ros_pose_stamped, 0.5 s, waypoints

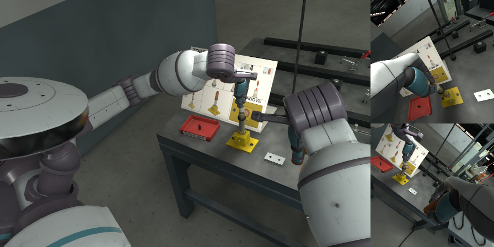R 664 -223 300, 0 0 -100, 90 44 0, 20, tips 22 38 153, 30 81 155, 6 75 155. L 789 110 220, 0 -1 -100, -88 -48 0, 0, tips 21 -46 153, 24 -72 155, 8 -54 91. Camera 199 -498 849, 38 67 -64, 80 -59 -14
right_pose: {position: {x: 0.6639, y: -0.2234, z: 0.3002}, orientation: {x: 0.530, y: 0.848, z: -0.002, w: 0.002}}
right_gripper: {position: 0.0195}
right_thumb: {thumb_x: 0.0217, thumb_y: 0.0376, thumb_z: 0.1532}
right_index: {index_x: 0.0298, index_y: 0.0806, index_z: 0.1546}
right_middle: {middle_x: 0.0057, middle_y: 0.0745, middle_z: 0.1546}
left_pose: {position: {x: 0.7891, y: 0.1097, z: 0.2196}, orientation: {x: 0.859, y: -0.512, z: 0.004, w: 0.004}}
left_gripper: {position: 0.0000}
left_thumb: {thumb_x: 0.0205, thumb_y: -0.0460, thumb_z: 0.1529}
left_index: {index_x: 0.0241, index_y: -0.0716, index_z: 0.1549}
left_middle: {middle_x: 0.0081, middle_y: -0.0539, middle_z: 0.0915}

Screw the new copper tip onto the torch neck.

right_pose: {position: {x: 0.6633, y: -0.2237, z: 0.3009}, orientation: {x: 0.530, y: 0.848, z: -0.001, w: 0.002}}
right_gripper: {position: 0.0041}
right_thumb: {thumb_x: 0.0237, thumb_y: 0.0506, thumb_z: 0.1502}
right_index: {index_x: 0.0292, index_y: 0.0705, index_z: 0.1520}
right_middle: {middle_x: 0.0061, middle_y: 0.0730, middle_z: 0.1537}
left_pose: {position: {x: 0.7893, y: 0.1109, z: 0.2204}, orientation: {x: 0.785, y: -0.619, z: -0.002, w: 0.002}}
left_gripper: {position: 0.0006}
left_thumb: {thumb_x: 0.0237, thumb_y: -0.0628, thumb_z: 0.1471}
left_index: {index_x: 0.0276, index_y: -0.0527, index_z: 0.1479}
left_middle: {middle_x: 0.0087, middle_y: -0.0534, middle_z: 0.0835}
